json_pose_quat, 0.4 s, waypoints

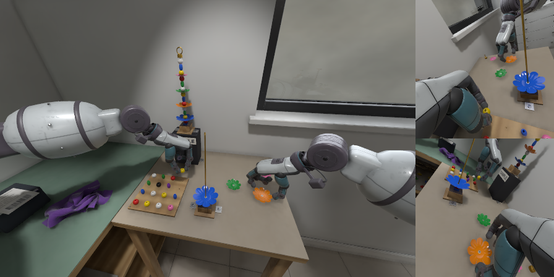R 657 -135 829, 0 0 -100, 49 87 0, 40, tips 22 17 145, 22 100 147, 9 54 93. L 664 190 886, -10 -9 -99, -62 78 0, 3, tips 22 -41 153, 24 -74 155, 9 -56 79. Base. Head 10 30. Camera 264 16 1266, 85 15 -50, 17 -99 0
{"right": {"position": [0.657, -0.135, 0.829], "rotation": [0.002, 0.252, 0.968, 0.002], "gripper": 0.040, "thumb": [0.022, 0.017, 0.145], "index": [0.022, 0.100, 0.147], "middle": [0.009, 0.054, 0.093]}, "left": {"position": [0.664, 0.190, 0.886], "rotation": [0.064, 0.329, -0.942, 0.023], "gripper": 0.003, "thumb": [0.022, -0.041, 0.153], "index": [0.024, -0.074, 0.155], "middle": [0.009, -0.056, 0.079]}, "base": [0.000, 0.000, 0.000], "head": [0.171, 0.522]}

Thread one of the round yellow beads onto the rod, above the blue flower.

{"right": {"position": [0.657, -0.135, 0.830], "gripper": 0.041, "thumb": [0.022, 0.016, 0.146], "index": [0.021, 0.099, 0.147]}, "left": {"position": [0.646, 0.168, 0.978], "rotation": [0.067, 0.278, -0.958, 0.019], "gripper": 0.000, "thumb": [0.023, -0.053, 0.150], "index": [0.026, -0.062, 0.151], "middle": [0.009, -0.055, 0.080]}}
